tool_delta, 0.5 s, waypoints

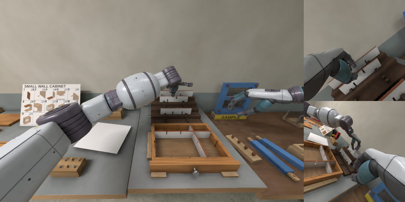R 424 273 423, -25 93 26, -63 -37 69, 20, tips 22 52 151, 30 96 155, 6 90 155. L 148 280 675, 8 93 37, -19 38 -91, 20, tips 22 -53 152, 30 -96 155, 6 -90 155. Camera 449, 0 44 90, 100 0 0

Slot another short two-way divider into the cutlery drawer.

R501501500500500500499t500500500i500500500 L504513538501500500499t501500500i500500500m500500500
